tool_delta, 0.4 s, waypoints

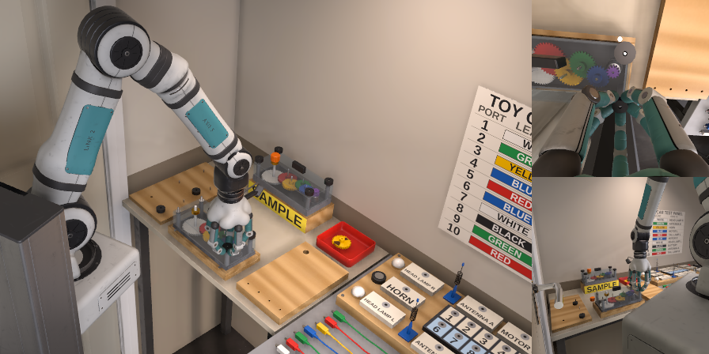R -20 1037 1179, 0 100 0, -11 0 -99, 19, tips 0 -18 146, 15 -6 146, 10 14 146, -11 15 146, -17 -6 145. Base. Camera 1928, 4 58 82, 100 -7 0

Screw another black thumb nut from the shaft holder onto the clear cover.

R500500499500501575486t500511494i488507492m493487492r507488492l512504494 B500500500
